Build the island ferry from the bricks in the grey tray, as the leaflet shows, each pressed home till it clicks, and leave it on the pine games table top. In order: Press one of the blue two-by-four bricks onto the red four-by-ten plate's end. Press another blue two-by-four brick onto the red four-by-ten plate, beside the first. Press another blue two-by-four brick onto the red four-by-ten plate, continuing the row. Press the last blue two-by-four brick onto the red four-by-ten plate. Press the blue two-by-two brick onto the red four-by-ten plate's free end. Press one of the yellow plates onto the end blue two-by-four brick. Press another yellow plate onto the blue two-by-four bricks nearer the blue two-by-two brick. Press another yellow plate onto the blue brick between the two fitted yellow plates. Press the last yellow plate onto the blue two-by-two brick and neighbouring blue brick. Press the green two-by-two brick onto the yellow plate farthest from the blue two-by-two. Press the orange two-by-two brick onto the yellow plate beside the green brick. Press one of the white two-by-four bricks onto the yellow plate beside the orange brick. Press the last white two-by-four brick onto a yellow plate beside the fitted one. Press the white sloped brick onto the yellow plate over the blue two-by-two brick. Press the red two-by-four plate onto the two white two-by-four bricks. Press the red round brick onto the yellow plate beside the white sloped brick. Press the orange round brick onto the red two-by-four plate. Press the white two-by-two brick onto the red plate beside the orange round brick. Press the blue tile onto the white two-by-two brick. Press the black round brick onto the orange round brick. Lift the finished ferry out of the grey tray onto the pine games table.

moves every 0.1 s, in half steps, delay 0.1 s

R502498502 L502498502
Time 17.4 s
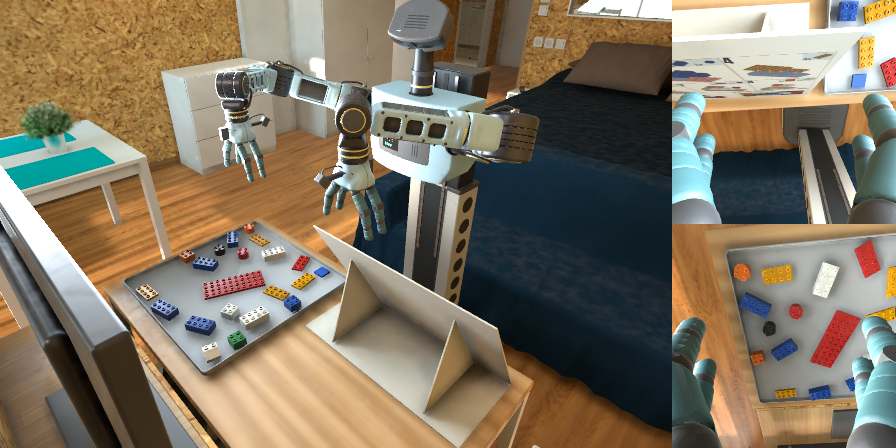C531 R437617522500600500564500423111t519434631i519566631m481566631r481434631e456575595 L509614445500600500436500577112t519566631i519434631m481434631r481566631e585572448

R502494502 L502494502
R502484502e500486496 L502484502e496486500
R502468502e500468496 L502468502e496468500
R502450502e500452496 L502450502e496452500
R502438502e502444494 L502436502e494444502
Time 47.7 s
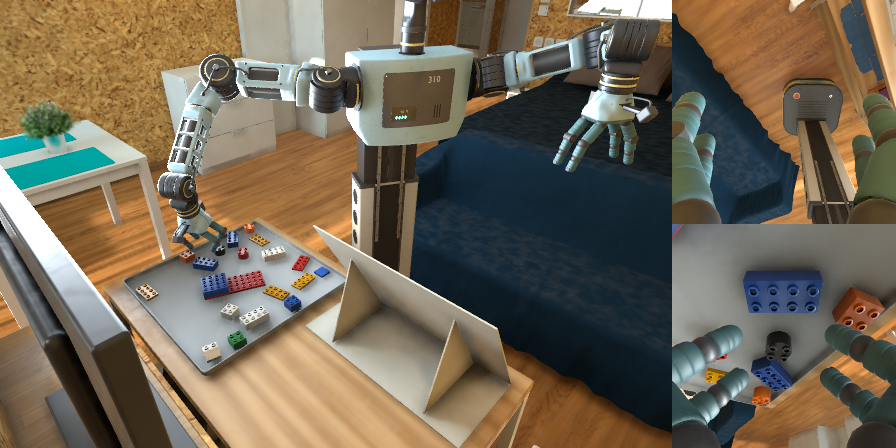C531 R408668501508596527404501526054t519465618i519535618m481535618r481465618e427562534 L631585451500600500403500477112t519566631i519434631m481434631r481566631e661543520

R502548502
R502536502
hold
R502508502
hold
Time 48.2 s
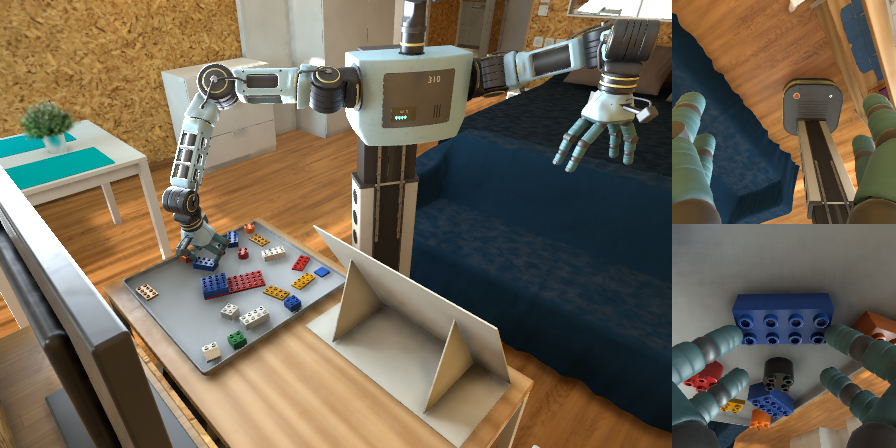C531 R408677501507596527404500527053t519465618i519535617m481535618r481465618e427565529 L631585451500600500403500477112t519566631i519434631m481434631r481566631e661543520

hold
R500500502
Ri500493494m500492494r500508494
Ri500489491m500489491r500511491
Rm500489492r500510492
Rt500506498i500496500m500497501r500503501
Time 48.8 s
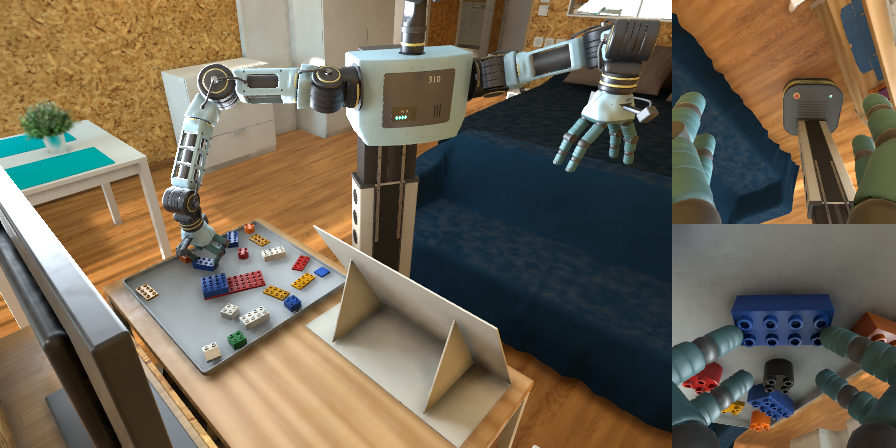C531 R407677501507596526404500527049t519465618i519530613m481527612r481473612e427565530 L631585451500600500403500477112t519566631i519434631m481434631r481566631e661543520

Rt500507498i500496501m500499504r500501504
Rt500508497i500493499m500498501r500503501
Rt500509495i500489494m500494497r500506497
Rt500509495i500487493m500494496r500506496
R500498502t500509496i500486492m500495497
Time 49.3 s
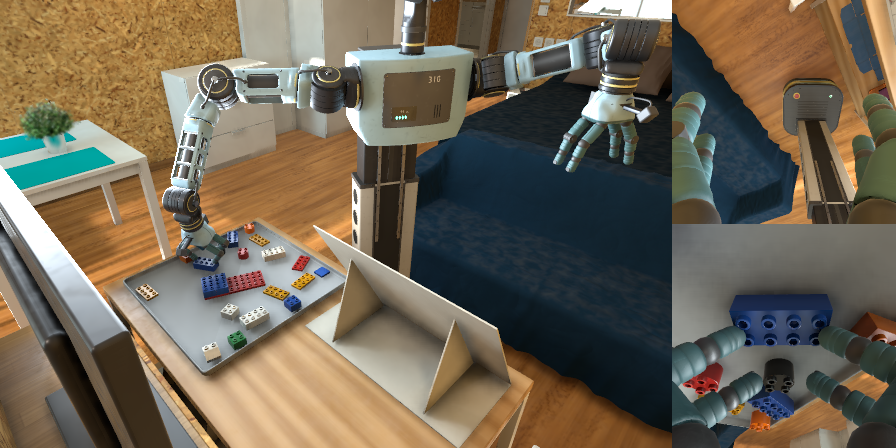C531 R408677501507596526404500527046t519468616i519531615m481522611r481478611e427565529 L631585451500600500403500477112t519566631i519434631m481434631r481566631e661543520

R502486502t500509496i500484492r500503498
R504468500500502500500t500510496i500483491m500497499r500503499
R519444489500516500500
R537432474500534500500t500511496i500482490m500498499r500502499
R563444452500560500500t500512495i500481489m500498498r500502498e501490520
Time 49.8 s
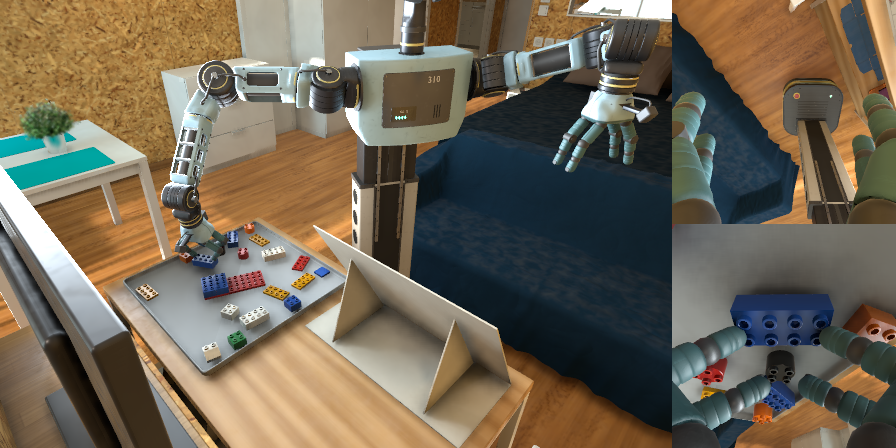C531 R409671499508596526405500532046t519468616i519531615m481517609r481483609e427561534 L630585451500600500403500477112t519566631i519434631m481434631r481566631e661543520

R582466433500580500500
R594486420500592500500t500513494i500480488m500497498r500503498
R593496418500592498500
R582504427500582498500
R569508440498568498500
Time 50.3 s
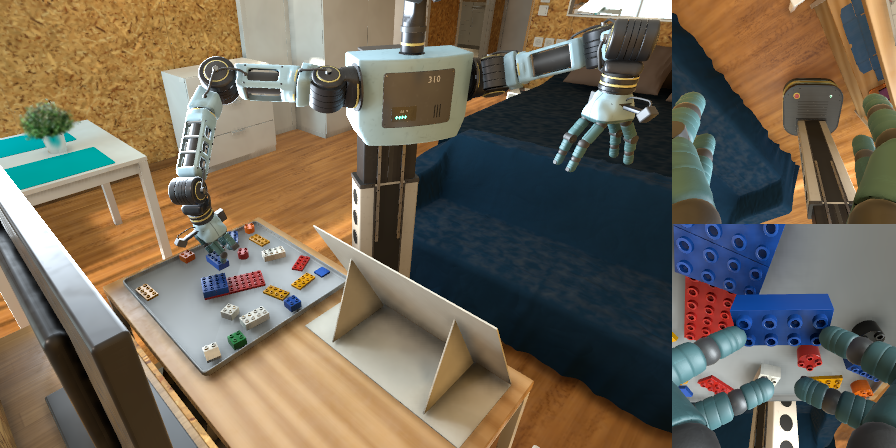C531 R427665484521596517439499579046t519468616i519531614m481514607r481486607e427562531 L631585451500600500403500477112t519566631i519434631m481434631r481566631e661543520

R550512459498550500500
R533510474498532500500
Rt500513495i500479487r500500501
R506502496500506500500t500511496i500481489m500502502r500498502
Rt500508498i500486492m500506504r500494504
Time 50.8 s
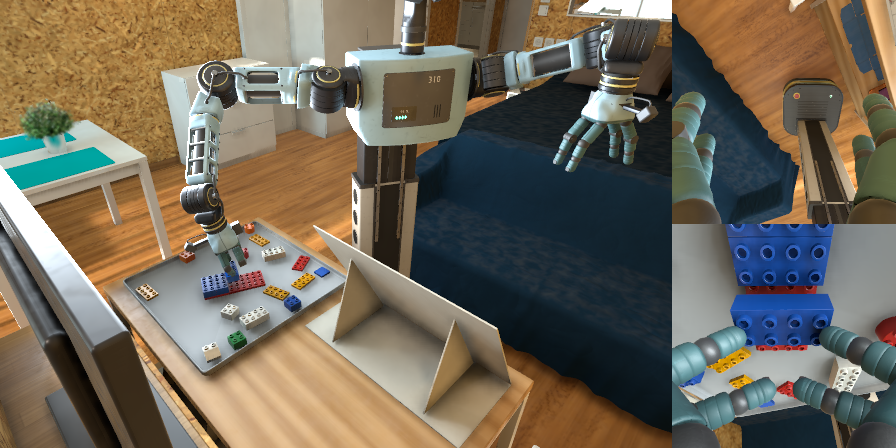C531 R435667476525596510465499594046t519468616i519531614m481514607r481486607e427564528 L631585451500600500403500477112t519566631i519434631m481434631r481566631e661543520

R502500502t500507497i500488493m500508503r500493503
Ri500487493m500505502r500495502
R502500504498500500500t500510496i500485491m500500499r500500499
R502512504t500511495i500483490m500496498r500503498
R502524506498500500500t500512495i500481489m500495498r500505498
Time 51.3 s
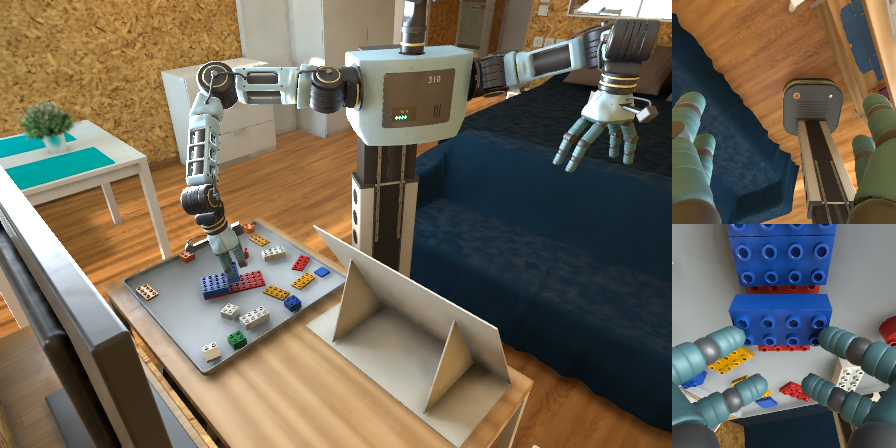C531 R436668476525596509466500594046t519467616i519530614m481520609r481481609e427564528 L631585451500600500403500477112t519566631i519434631m481434631r481566631e661543520

R502530506t500514494i500480487m500495497r500505497
R498528504m500496498r500504498
R498518502
Rm500499500r500501500
R500500502498500502500
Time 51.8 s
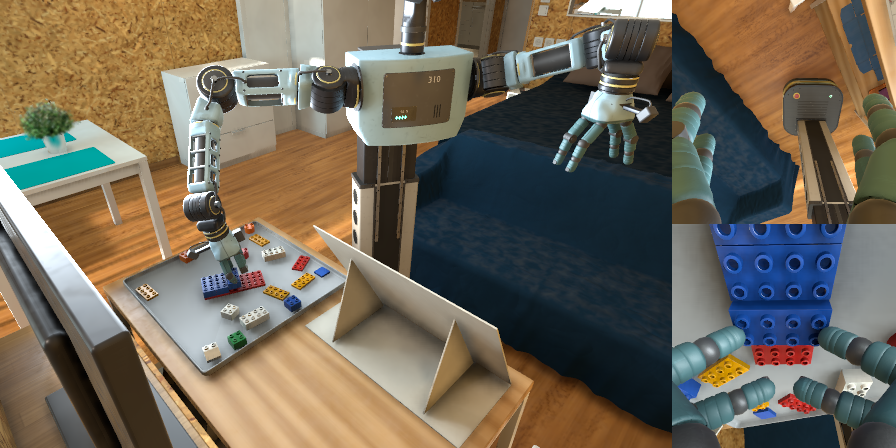C531 R435674477525596509466500594046t519467616i519530614m481514607r481486607e427566525 L631585451500600500403500477112t519566631i519434631m481434631r481566631e661543520

hold
hold
R502500502
R502502500500502500500
R502504500
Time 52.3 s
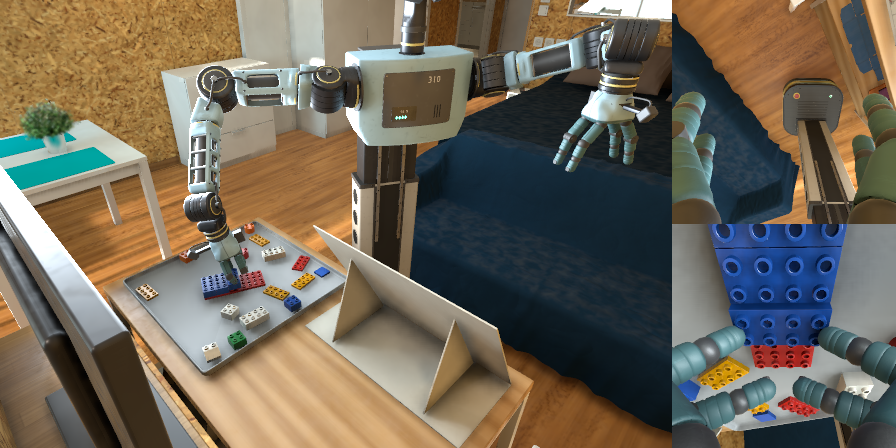C531 R435674477525597509466500594046t519467616i519530614m481514607r481486607e427566525 L631585451500600500403500477112t519566631i519434631m481434631r481566631e661543520

R500506502
R502510502
R502518504
R502524504
R502528504
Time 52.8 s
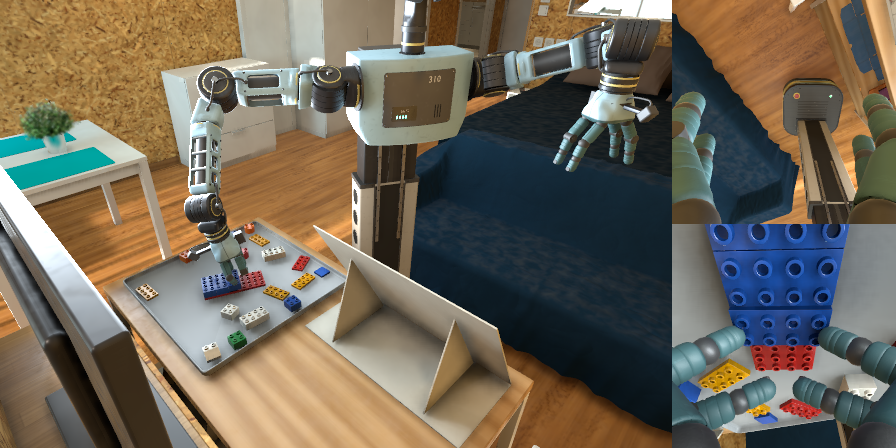C531 R436675476524597508467501594046t519467616i519530614m481514607r481486607e427566524 L631585452500600500403500477112t519566631i519434631m481434631r481566631e661543520

R502526502t500516492i500481490
hold
R502524504
hold
hold
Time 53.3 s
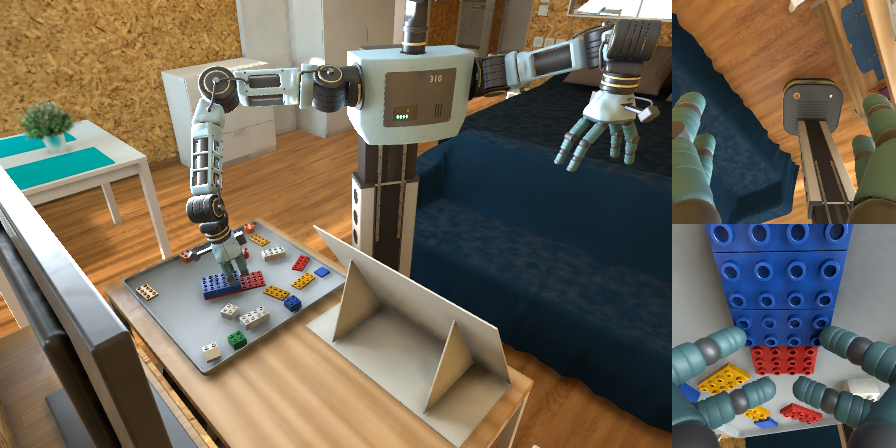C531 R436675476523597507466501594046t519468615i519531614m481514607r481486607e427566524 L632585452500600500403500477112t519566631i519434631m481434631r481566631e661543520

R500512504t500508497i500489496
R500504504t500499500i500499500
R500500504t500496503i500504503m500502500r500498500
R500498504t500493506i500507505m500505500r500495500
R500494504t500489513i500513514m500514506r500486506
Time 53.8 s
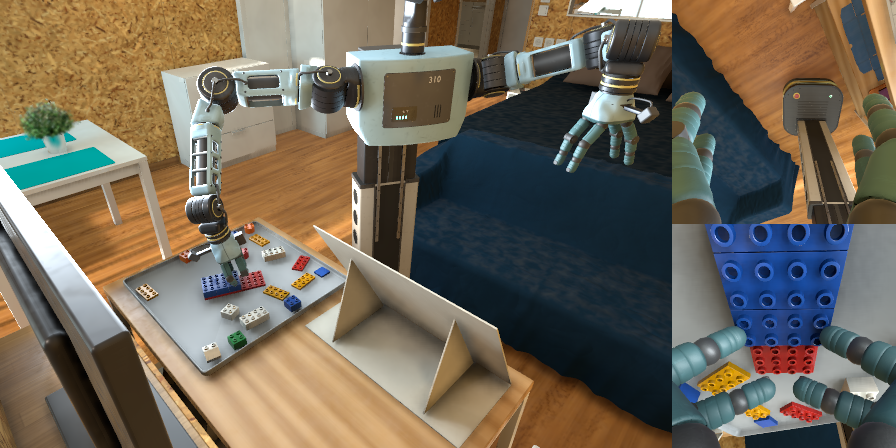C531 R435675476524597508466501594050t519467617i519533617m481515607r481485607e427566524 L631585451500600500403500477112t519566631i519434631m481434631r481566631e661543520

R502494502t500484516i500514516m500525519r500475519
R502492504t500487513i500508511
R502488504t500493507i500500502e498502508
R500476502t500503500i500496496m500507504r500493504
R502472504t500506494m500503502r500497502
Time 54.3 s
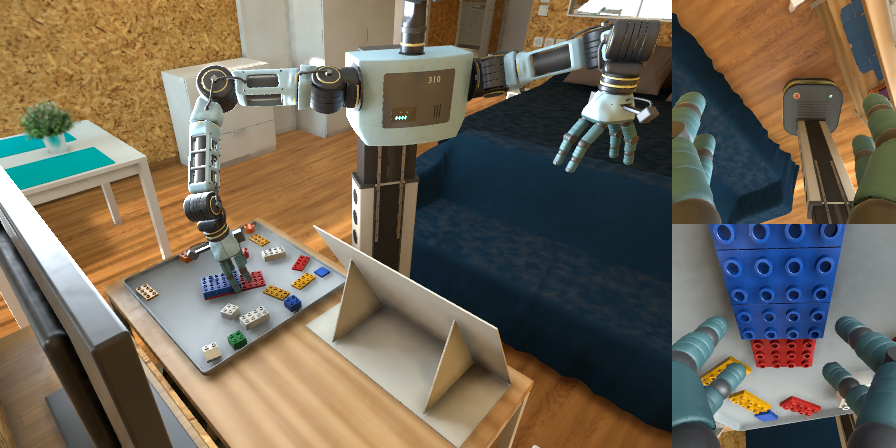C531 R435672476525597508467500594076t518451634i519543629m481540625r481460625e427565526 L630585451500600501403500477112t519566631i519434631m481434631r481566631e661543520

R502478504
Rt500504495
hold
hold
hold
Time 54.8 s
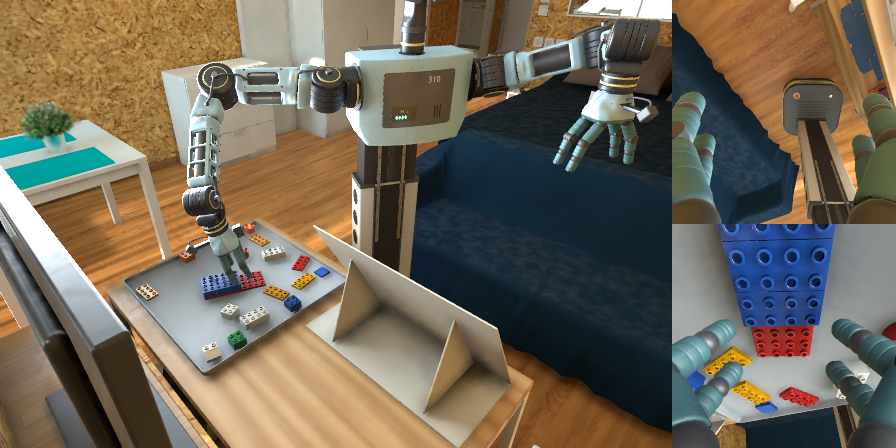C531 R435670476525597508467500594067t519458627i519542627m481542627r481458627e427564528 L631585451500600500403500477112t519566631i519434631m481434631r481566631e661543520

R500486504t500503494i500494492m500494492r500506492
R501472510t500505492
R494464536500502500500t500505492i500495492m500495492r500505492
R488464567500504500500t500503499i500496499m500496499r500504499
R480474601500508498500t500501498i500499498m500499498r500501498e509466578
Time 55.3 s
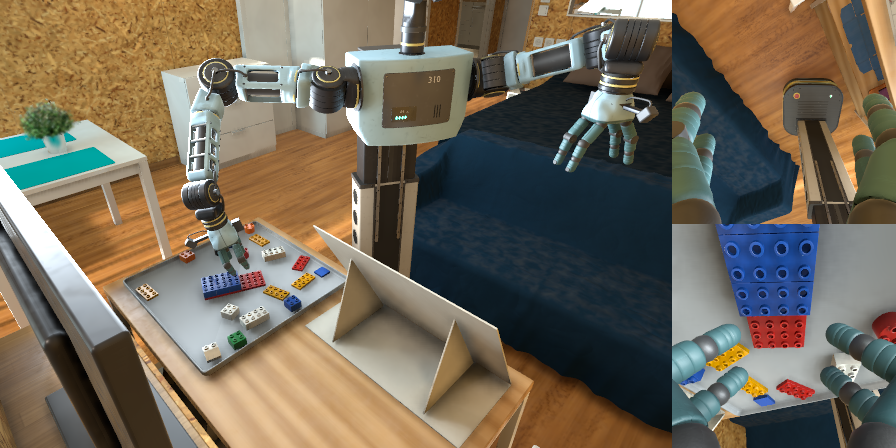C531 R434665481525597508468500595055t519464619i519535619m481535619r481465619e427561534 L631585451500600500403500477112t519566631i519434631m481434631r481566631e661543520

R477486622500510498500i500500499m500500499r500500499e515464587
R474496634502510498500e521466587
R474498636502510498500e525470579
R474498634502510498500e528472574
R475500628502510498500e530474570
